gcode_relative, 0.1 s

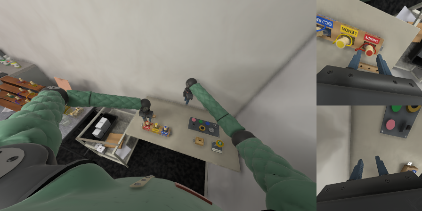R 864 -87 171, 0 0 -100, -95 -31 0, 36. L 618 229 110, 0 0 -100, -1 100 0, 44. Base. Camera 142 19 904, 63 15 -76, 22 -98 0

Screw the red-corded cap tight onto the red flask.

T2 G91 G1 X2.2 Y6.5 Z19.7 A0.0 B0.0 C0.0 S80.3
